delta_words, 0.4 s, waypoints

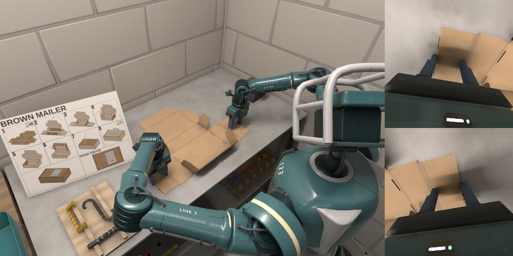R 206 811 928, -4 100 -2, 74 5 67, 55. L -134 811 612, 3 100 4, 73 -5 68, 55. Base. Camera 825, 0 67 74, 100 0 0

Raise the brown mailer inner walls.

R left 7 up 11 near 6 tipaway 3 tipright 3 close 1 L right 6 up 12 away 7 tipnear 3 tipleft 3 close 1 B500500500
